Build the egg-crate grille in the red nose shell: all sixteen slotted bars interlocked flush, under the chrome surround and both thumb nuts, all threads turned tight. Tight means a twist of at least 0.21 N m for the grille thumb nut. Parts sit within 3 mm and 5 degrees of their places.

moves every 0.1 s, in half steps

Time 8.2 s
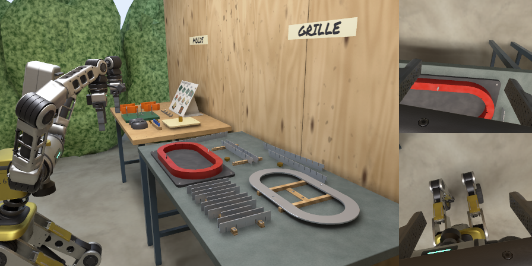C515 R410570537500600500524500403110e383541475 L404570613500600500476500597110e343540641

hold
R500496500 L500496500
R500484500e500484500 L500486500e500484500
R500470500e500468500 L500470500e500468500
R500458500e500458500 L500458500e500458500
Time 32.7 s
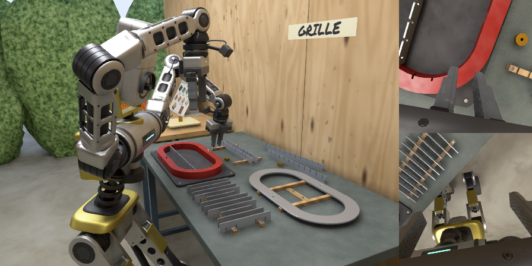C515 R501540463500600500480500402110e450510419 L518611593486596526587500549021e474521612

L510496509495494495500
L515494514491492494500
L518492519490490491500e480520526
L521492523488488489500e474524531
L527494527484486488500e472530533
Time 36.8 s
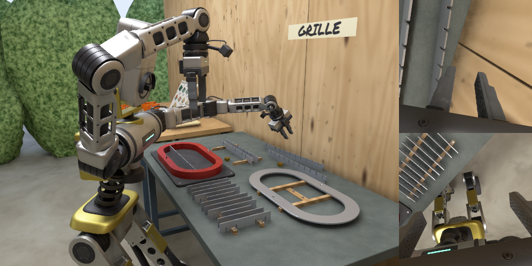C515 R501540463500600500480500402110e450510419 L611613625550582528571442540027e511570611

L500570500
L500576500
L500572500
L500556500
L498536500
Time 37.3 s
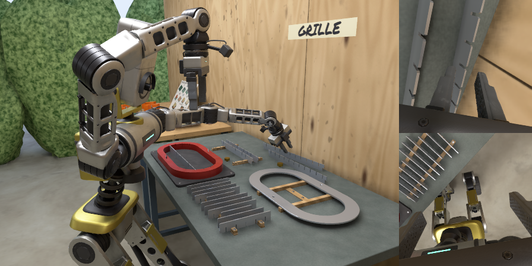C515 R501540463500600500480500402110e450510419 L611631625550582528571442540027e511577611

L498516500
L500504500500500498500
hold
hold
L509514506
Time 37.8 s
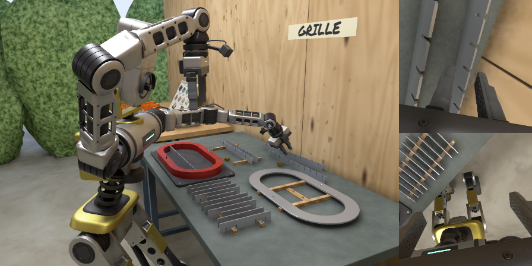C515 R501540463500600500480500402110e450510419 L611633625551581528571441540027e511578611

L518528510
L520532511
L516524510500498500500
L509514506
hold
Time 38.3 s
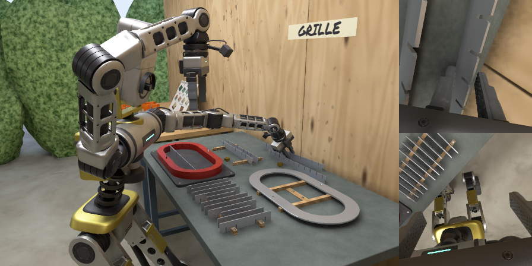C515 R501540463500600500480500402110e450510419 L615639627551581529571442540027e516582604

hold
L500500500500500500473
hold
hold
hold
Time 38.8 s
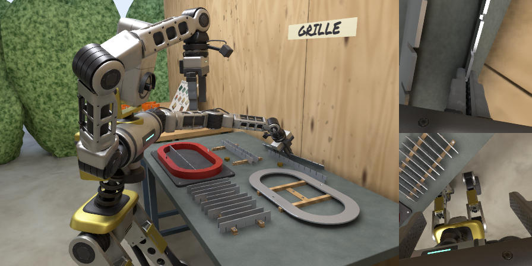C515 R501540463500600500480500402110e450510419 L615639627551581529571442540003e516582603

L500496500
L500482500
L498462500
L488438499500502502500
L474424498499502504500
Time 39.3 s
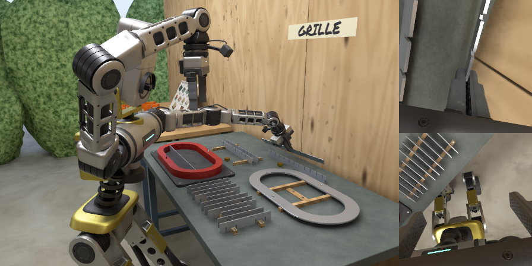C515 R501540463500600500480500402110e450510419 L613629627550582528572443540003e514579607

L445430498496502507500
L419450496495502511500e436468572
L402472498495502513500e425480569
L394490496493502513500e422492562
L390500495493502515500e418496553
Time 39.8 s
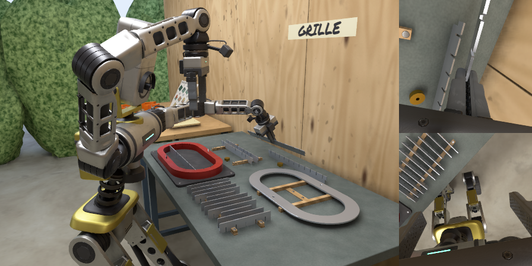C515 R501540463500600500480500402110e450510419 L589620626542587524577451541003e497572624

L391500493493502515500
L391502493493504515500
L390502495493504515500
L392502496493502515500
L392502496493502515500
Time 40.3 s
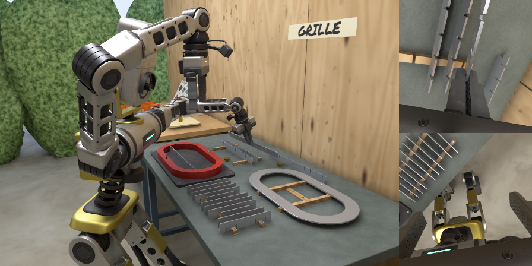C515 R501540463500600500480500402110e450510419 L560620625532593517584464541003e475573635

L391502493493504515500
L390502495493504515500
L390502495493502515500
L390500495493502515500e420514500
L390500495493504515500
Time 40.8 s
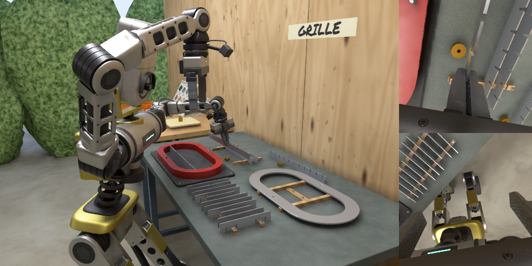C515 R501540463500600500480500402110e450510419 L530620623520597510589477541003e453575638

L391502493493504515500
L390502495494502515500
L390500495494502515500e414510480
L390500495493504515500e418514473
L393502494493504515500e413510468
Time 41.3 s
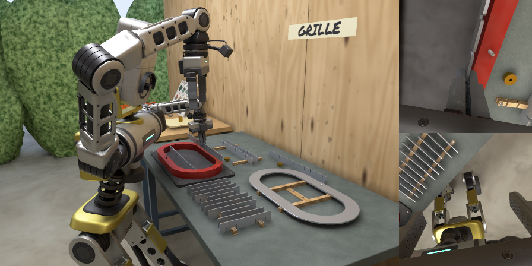C515 R501540463500600500480500402110e450510419 L501620622508600504592491539003e429578633

L399510495493502515500e420506463
L413518496493502513500e427504463
L441522499496502509500e447502471
L469524499e471500483
L488516499e492500492
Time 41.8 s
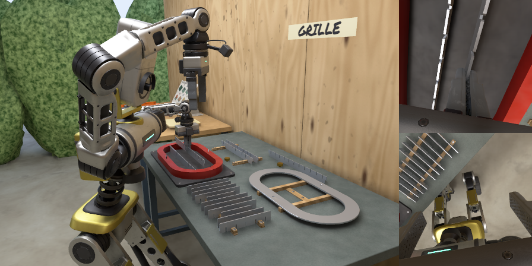C515 R501540463500600500480500402110e450510419 L484626621500600500593500538003e413579625

hold
hold
hold
L500512502
L499524504
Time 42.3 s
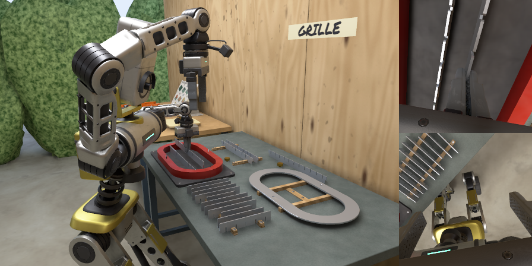C515 R501540463500600500480500402110e450510419 L484628621500600500593500538003e412579624

L499524504
L500518502
L500512500
L500508500
L500506500
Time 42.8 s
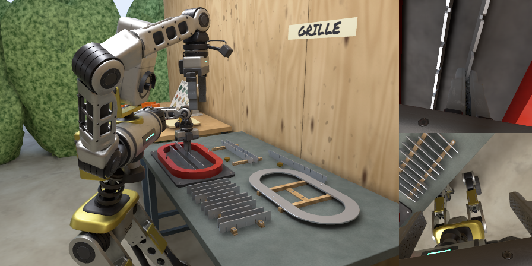C515 R501540463500600500480500402110e450510419 L484632622500600501593500538003e412579624

L502502498
L504500499498500500500
hold
L502502500
L502502498
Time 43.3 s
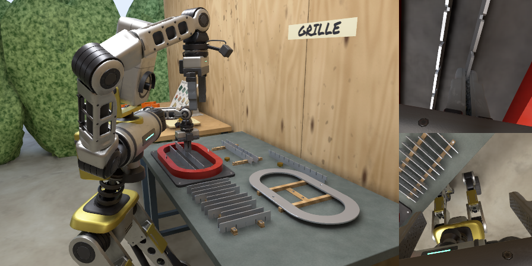C515 R501540463500600500480500402110e450510419 L484632622500600501593500538003e412579624

hold
L500502500
L498504500
L498504500
L500502500
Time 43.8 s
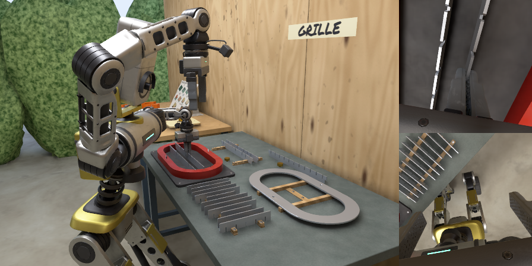C515 R501540463500600500480500402110e450510419 L484633621500600500593500538003e412579624

hold
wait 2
L500506500
L500512500e498506500
L500512500e498506500
L500510500e498504500
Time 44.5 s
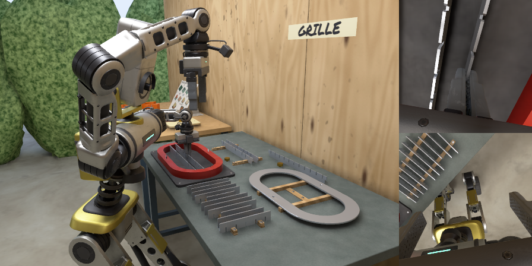C515 R501540463500600500480500402110e450510419 L484635621500600500593500538003e412580624

L500508500e502500500
Le500500500
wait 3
L500504500500500500518
hold
hold
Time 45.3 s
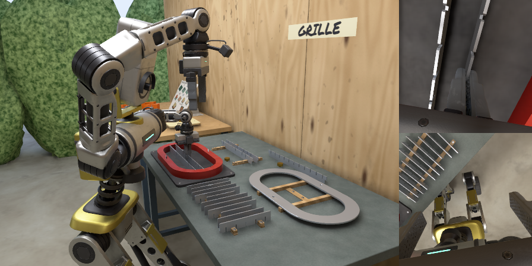C515 R501540463500600500480500402110e450510419 L484636621500600500593500538003e412580624

hold
hold
hold
L500490500
L500472500
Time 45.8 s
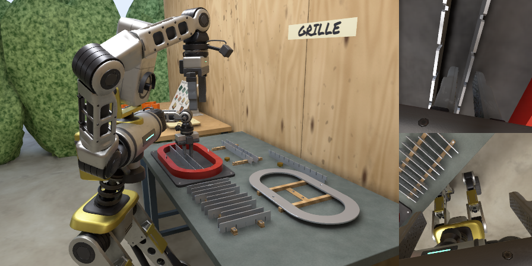C515 R501540463500600500480500402110e450510419 L484636621500600500593500538021e412580624

L515456497
L543448491500500498500e545498529
L571456484503500495500e569502540
L593474478504500493500e590498545
L604488477502498492500e603488542
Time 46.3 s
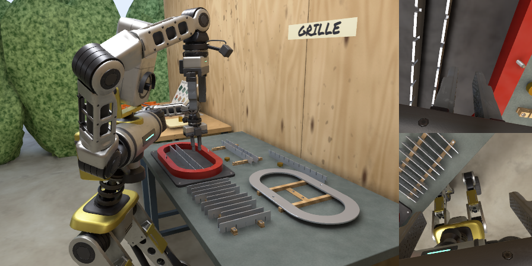C515 R501540463500600500480500402110e450510419 L498625618504600502593496538021e426579632

L608496476502498492500e609488533
L608498476504500491500e610488523
L608498476504500491500e606488514
L608500476504500491500
L608498476504500491500
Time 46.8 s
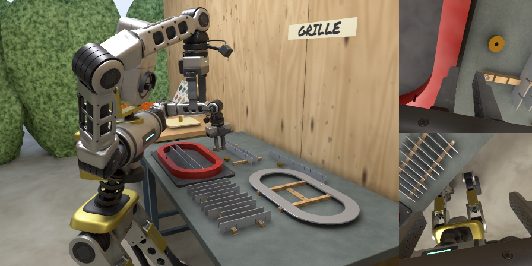C515 R501540463500600500480500402110e450510419 L528624612511599505592488538021e456575638

L606500475502500490500
L608498478502500490500
L608498478504500491500
L608498476504500491500
L608500478504500491500
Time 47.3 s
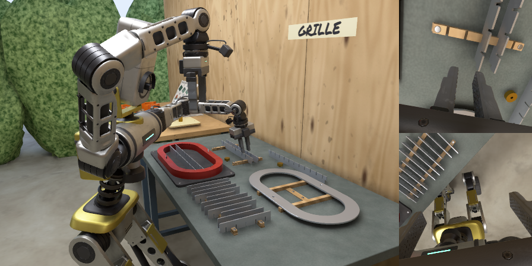C515 R501540463500600500480500402110e450510419 L557623605518598508590480538021e482572632

L608498478504500491500
L608498478504500491500
L610498478505498489500e577490444
L608500478504498491500
L608500478504500491500
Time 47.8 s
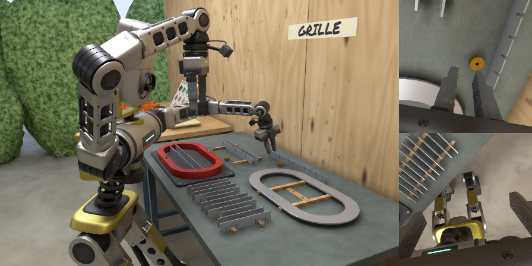C515 R501540463500600500480500402110e450510419 L587623598525596512588472538021e505570617

L601512480504500491500
L592528484504500491500
L566538489
L536540496501500496500
L514530503501500496500
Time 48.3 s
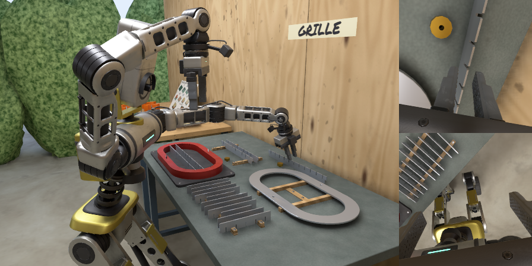C515 R501540463500600500480500402110e450510419 L607630593530594513586467538021e520574599

hold
L500502502
hold
hold
L505516503
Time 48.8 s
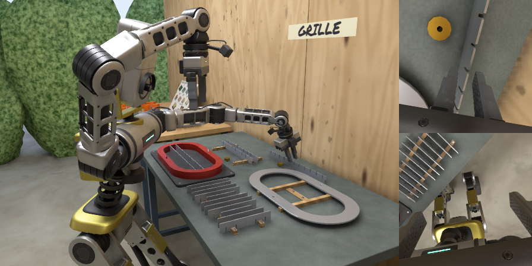C515 R501540463500600500480500402110e450510419 L607632594531594514586466537021e519575599

L511532505
L513538505
L511530505
L505518503
hold
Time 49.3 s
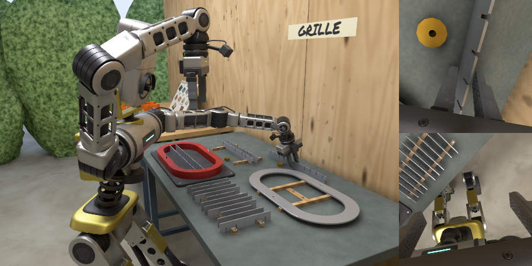C515 R501540463500600500480500402110e450510419 L610640595531594514586466538021e522579595

L500500500
L500500500500500500479
hold
hold
hold
